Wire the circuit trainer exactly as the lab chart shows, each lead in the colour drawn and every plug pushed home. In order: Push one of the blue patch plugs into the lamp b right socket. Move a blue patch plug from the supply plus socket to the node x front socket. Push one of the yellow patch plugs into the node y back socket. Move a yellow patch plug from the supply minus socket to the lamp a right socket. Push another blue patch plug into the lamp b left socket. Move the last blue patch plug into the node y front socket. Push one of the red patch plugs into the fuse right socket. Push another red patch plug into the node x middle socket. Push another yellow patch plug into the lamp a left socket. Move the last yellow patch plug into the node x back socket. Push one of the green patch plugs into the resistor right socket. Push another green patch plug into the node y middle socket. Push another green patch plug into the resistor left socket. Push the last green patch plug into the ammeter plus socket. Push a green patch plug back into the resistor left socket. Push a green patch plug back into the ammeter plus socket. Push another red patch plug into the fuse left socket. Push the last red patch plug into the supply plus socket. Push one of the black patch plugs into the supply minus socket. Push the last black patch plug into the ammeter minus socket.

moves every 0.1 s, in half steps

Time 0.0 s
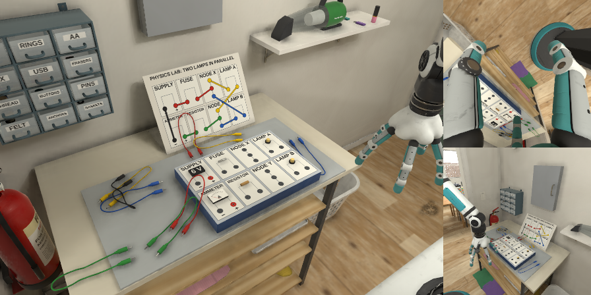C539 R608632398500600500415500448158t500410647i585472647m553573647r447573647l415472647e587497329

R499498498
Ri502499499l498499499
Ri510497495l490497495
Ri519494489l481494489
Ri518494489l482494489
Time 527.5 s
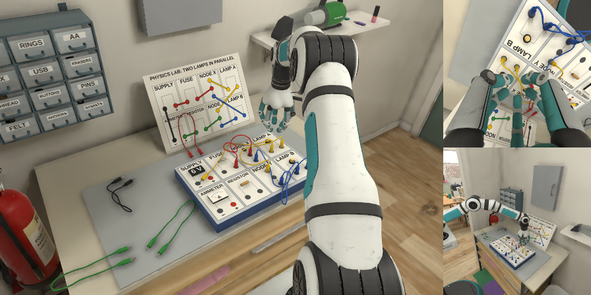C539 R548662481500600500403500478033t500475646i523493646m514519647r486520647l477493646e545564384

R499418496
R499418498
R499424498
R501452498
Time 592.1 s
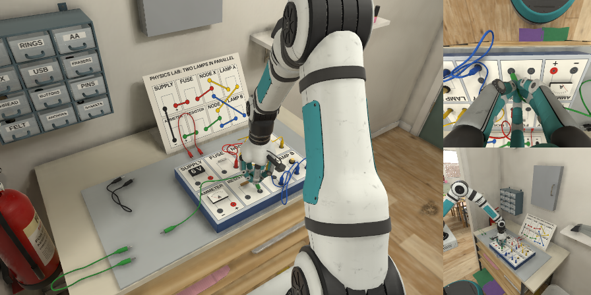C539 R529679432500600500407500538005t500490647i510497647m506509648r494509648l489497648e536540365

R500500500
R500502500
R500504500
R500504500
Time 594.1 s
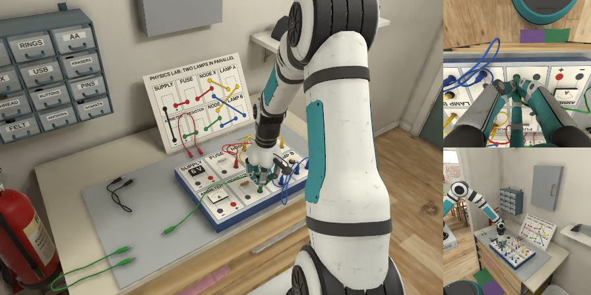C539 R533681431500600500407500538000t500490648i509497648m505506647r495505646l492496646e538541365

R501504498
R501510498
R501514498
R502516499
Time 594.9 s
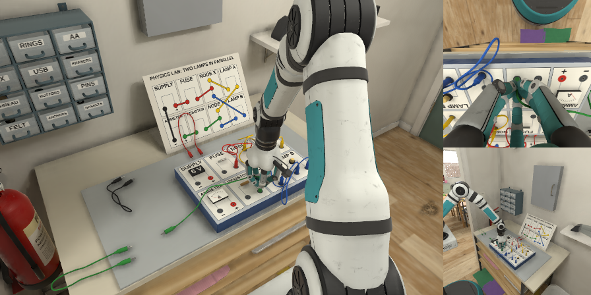C539 R533683431500600500407500538002t500492646i509498646m505508646r495507646l492498646e538542367

R499518498t500514490i492504494m497499497r505497496l510507494
R497518497t500515490i489503493m495495496r506494496l511506493
R498520494i486501492m493491495r506491496l512504492
R498520494
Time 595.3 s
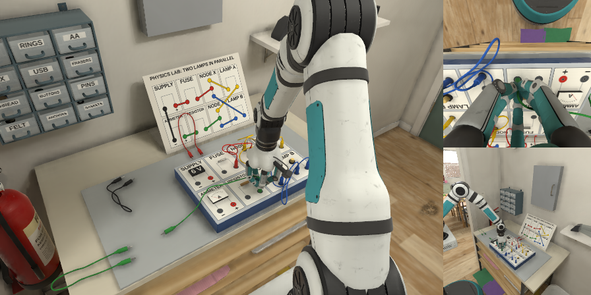C539 R534684431500600501407500538002t500494645i509500646m506509647r496509646l493500646e538542367

R501520496
R501522498t500500501i494497499m496493497r501494498l503497499
R499524498t500500502i491496499m495490496r501490496l504495499
Rt500501502i490494498m496490496r502488494l505493498
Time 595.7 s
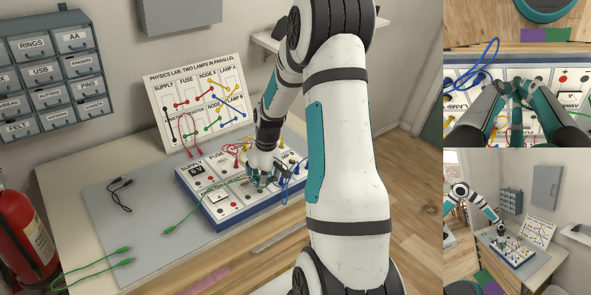C539 R533684432500600501407500538002t500490648i509496648m505507647r494506646l492496647e538543367

R499522496t500505500i489496497m495489495r504487493l508495497
Rt500510496i486500494m493488493r506487492l510499495
R503522495t500514492i485503491m492488492r508488492l512502494
hold
hold
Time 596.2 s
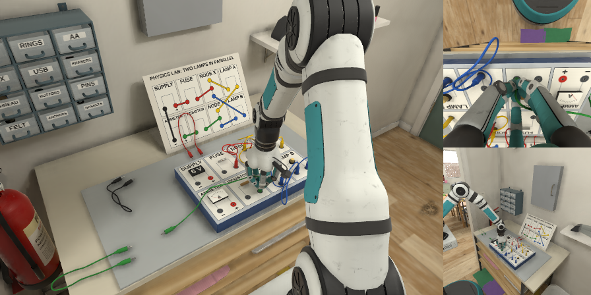C539 R533684431500600501407500538001t500490649i508495648m505506647r494505646l492495647e538543367

Rt500503496i500502498m501502499r501502499l502503498
Rt500489500i508498501m504507501r496507501l492498501
Rt500489500m504507501
Rt500488499i507496501m505506500r494506500l493496501
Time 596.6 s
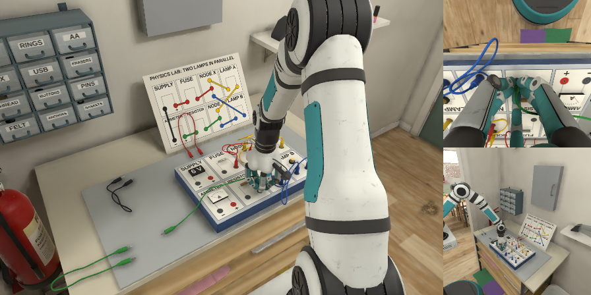C539 R533686431500600500407500538016t500481648i514494648m508511647r491511647l486494647e538543368

Rt500486500i507496500m505506500r493505500l493496500
Rt500493500i507497500m505506500r494506500l492497500
Rt500497501i506499500m505507500r496508500l493499500
Rt500503500i504501500r499506500l495500500
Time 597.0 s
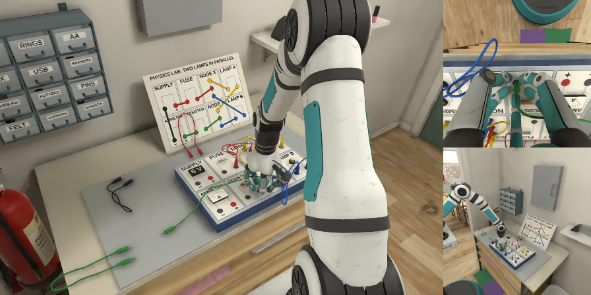C539 R533687431500600500407500538032t500473648i521491648m514518647r485517646l478491647e538544368

Rt500503499i502501499
Rm500501500l499501499
Ri501501499
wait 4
R499500498
hold
hold
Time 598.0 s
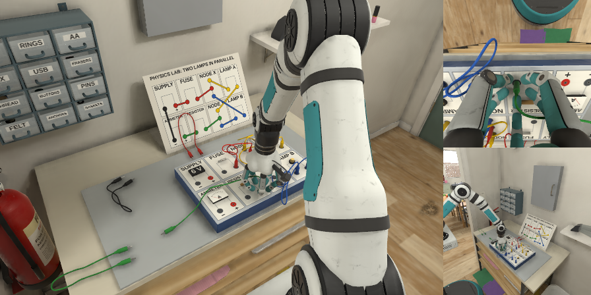C539 R533687431500600500407500538033t500475647i523493647m514520647r485519646l477492646e538544369

hold
R501472498
R501446498
R499438498
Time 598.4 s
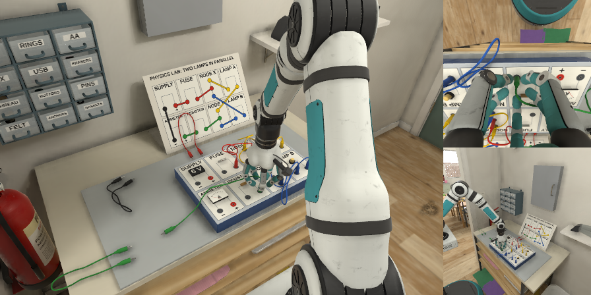C539 R533682431500600500407500538033t500475647i523493647m514520647r485519646l477492646e538541365

R499442498
R500442500
R502442499
R501434498
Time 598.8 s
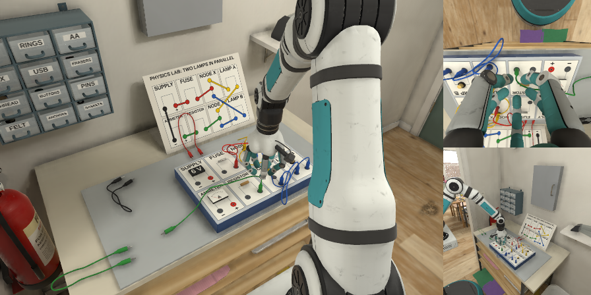C539 R533669431500600500407500538033t500475647i523493647m514520647r485520646l477492646e539535358

R501424498
R499418498
R500420500
R502420499
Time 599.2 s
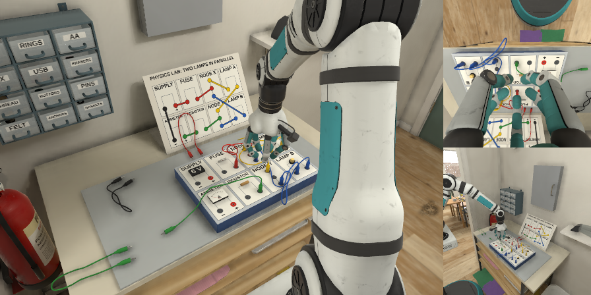C539 R533651431500600501407500538033t500475647i523493647m514520647r485520646l477492646e540530349

R501426498
R501452498
hold
hold
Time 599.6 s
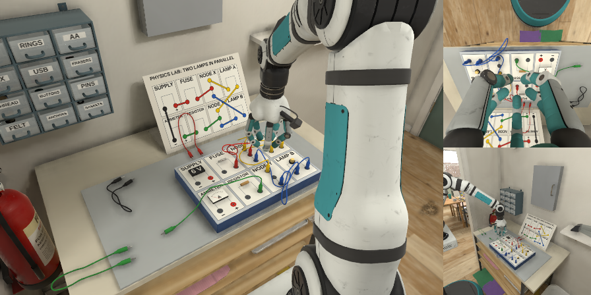C539 R533642431500600500407500538033t500475647i523493647m514520647r485520646l477492646e540527344

hold
R483498490t500501497i531490506m500500492r500500492l469490507
R466498482t500499488i590471483m502503488r498503488l410471483
R459498478t500498487m503504490r498504490
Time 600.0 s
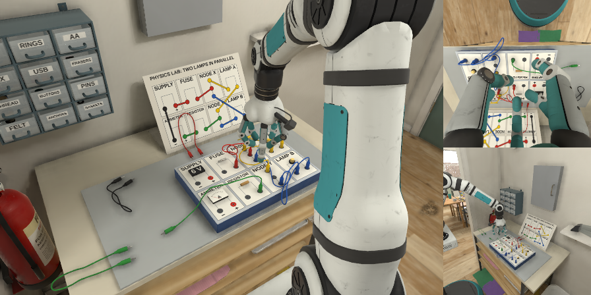C539 R528643429500600500407500538032t500476640i575476651m514519638r485519637l425475651e539527343

R459498478m502502493r499502493
R459500478
R462500482
R476498488t500500498i502499498m500500499r500500499
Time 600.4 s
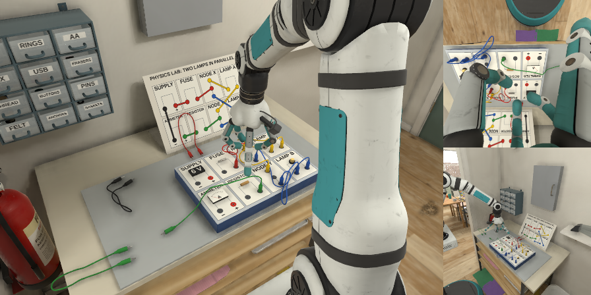C539 R520643425501600500407500538036t500474633i612464630m515521633r485521633l388464630e537526341

Rt500500499
hold
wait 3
Ri502499498l498499498
Ri490503508l510503509
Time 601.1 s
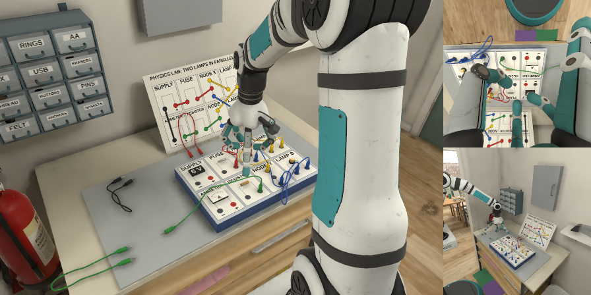C539 R519643425500600500407500538036t500474633i613463629m515521633r485521633l387463629e536526340

Ri488504510l512504510
Ri484505512l516505512
Ri483506511l517506511
Ri483506510l517506510
